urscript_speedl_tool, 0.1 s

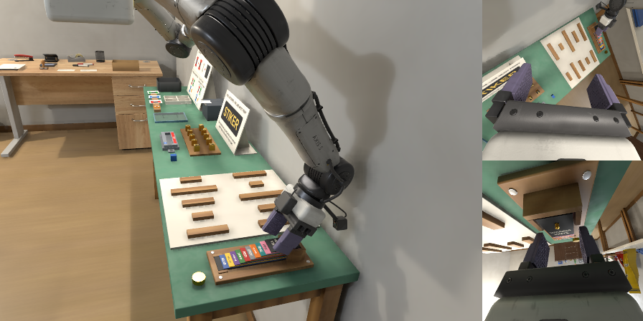R 101 425 542, -50 85 -16, 29 0 -96, 52. L -29 94 1048, 45 74 -50, -44 -30 -84, 94. Base. Camera 465, 3 42 91, 100 -6 0

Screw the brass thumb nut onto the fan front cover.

speedl(in_tool([-0.071, 0.012, -0.028, 0.04, 0.19, -0.03]), a=5) # right
rq_move(152) # right
speedl(in_tool([0.000, 0.000, 0.000, 0.00, 0.00, 0.00]), a=5) # left
rq_move(0) # left
set_base([0.000, 0.000, 0.00])
